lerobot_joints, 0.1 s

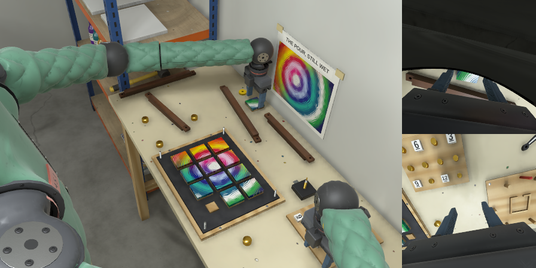R joints 72 60 -90 118 -106 80 63, 652 -289 113, 0 0 -100, -6 -100 0, 57. L joints 57 35 -58 69 61 -90 22, 938 337 37, 0 0 -100, -7 -100 0, 68. Torso joints 781. Base. Camera 144 -590 1029, 37 61 -70, 85 -52 -1
{"right_j1.pos": 72.1, "right_j2.pos": 59.9, "right_j3.pos": -89.9, "right_j4.pos": 118.0, "right_j5.pos": -105.9, "right_j6.pos": 80.4, "right_j7.pos": 62.9, "right_grip.pos": 52, "left_j1.pos": 56.6, "left_j2.pos": 35.0, "left_j3.pos": -58.1, "left_j4.pos": 68.6, "left_j5.pos": 60.8, "left_j6.pos": -89.6, "left_j7.pos": 21.8, "left_grip.pos": 62, "t1.pos": 781.0, "forward.pos": 0.0, "left.pos": 0.0, "turn_left.pos": 0.0}

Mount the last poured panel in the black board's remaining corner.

{"right_j1.pos": 72.1, "right_j2.pos": 59.9, "right_j3.pos": -89.9, "right_j4.pos": 118.0, "right_j5.pos": -105.9, "right_j6.pos": 80.4, "right_j7.pos": 62.9, "right_grip.pos": 52, "left_j1.pos": 55.9, "left_j2.pos": 34.5, "left_j3.pos": -58.2, "left_j4.pos": 67.6, "left_j5.pos": 60.3, "left_j6.pos": -88.4, "left_j7.pos": 21.3, "left_grip.pos": 62, "t1.pos": 781.1, "forward.pos": 0.0, "left.pos": 0.0, "turn_left.pos": 0.0}
